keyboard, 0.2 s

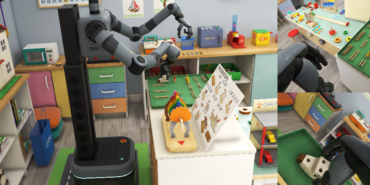R 142 770 2014, 0 100 0, -32 0 95, 59, tips 17 9 123, 27 84 125, 6 85 125, -13 40 67. L 295 559 2235, -22 95 -24, -92 -12 36, 42, tips 17 -17 124, 26 -76 125, 6 -76 124, -13 -40 66. Base. Camera 814, -2 40 92, 100 6 0

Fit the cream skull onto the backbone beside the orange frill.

R> f9 x9 thumb 0 2 0 index 0 -3 0 middle 0 -3 0 L> x1
